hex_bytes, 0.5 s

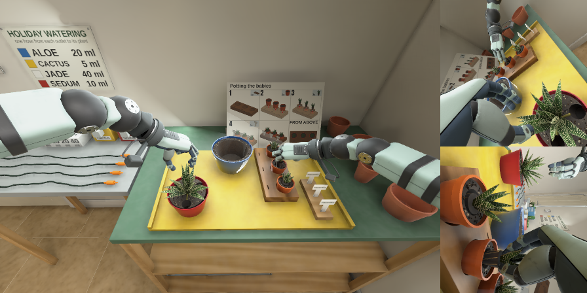R 218 451 470, -19 78 60, -98 -19 -6, 8, tips 13 28 104, 20 47 105, 5 50 104, -8 36 47. L -105 355 343, -3 100 5, -92 -1 -39, 36, tips 13 -15 104, 20 -64 105, 5 -64 105, -8 -34 55. Base. Camera 550, 0 64 76, 100 0 0

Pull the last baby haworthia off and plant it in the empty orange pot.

8927D38BD7FA808803E967D172D84381C88E8318018388118008008008008008008008008008D8800800800800800800800800800800800800800800800
